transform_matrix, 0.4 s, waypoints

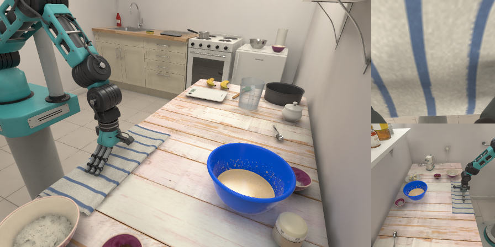R 37 523 -9, 1 1 -100, 100 -1 1, 106, tips 0 -94 98, 19 94 101, 0 93 101, -19 93 101. Camera 470 960 461, -81 -34 -48, -41 91 5
matrix: 0.005 1.000 0.010 0.037 1.000 -0.005 0.011 0.523 0.011 0.010 -1.000 -0.009; gripper: 0.106; thumb: 0.000 -0.094 0.098; index: 0.019 0.094 0.101; middle: 0.000 0.093 0.101; ring: -0.019 0.093 0.101

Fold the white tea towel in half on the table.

matrix: 0.004 1.000 0.017 0.037 1.000 -0.005 0.009 0.522 0.009 0.016 -1.000 -0.013; thumb: 0.000 -0.093 0.099; index: 0.019 0.093 0.101; middle: 0.000 0.094 0.101; ring: -0.019 0.094 0.102
